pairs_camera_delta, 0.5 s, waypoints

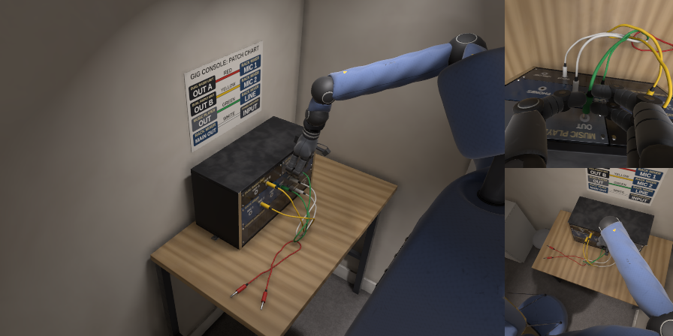R 172 16 1523, -17 74 66, -55 48 -68, 5, tips 0 -15 158, 15 12 159, -15 12 159. Base. Camera 1861, 1 -82 -58

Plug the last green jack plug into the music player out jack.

position x=-11 y=-6 z=+7 rotation rx=+0.1 ry=-0.1 rz=+0.1 grip=-5 thumb thumb_x=+0 thumb_y=+18 thumb_z=-11 index index_x=+0 index_y=-15 index_z=-8 middle middle_x=+0 middle_y=-15 middle_z=-8 | base forward=+0 left=+0 turn_left=+0.0
